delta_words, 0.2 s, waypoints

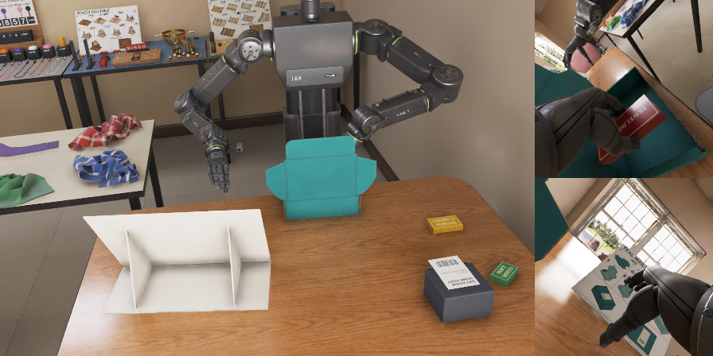R -182 765 1388, 9 82 -57, 12 -57 -81, 81, tips 13 -10 103, 17 89 104, 3 90 105, -11 90 102, -23 86 87. L 152 810 1508, 1 100 -1, 99 -1 12, 36, tips 12 -10 104, 17 -59 106, 4 -59 105, -11 -59 102, -23 -59 92. Base. Camera 1666, -4 47 88, 100 8 0

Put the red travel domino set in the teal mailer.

R right 0 tipaway 0t500500500r500500500l499503499 L down 24 near 1 close 15t502462488i500522493m500509497r501505499l500502500 B500500500
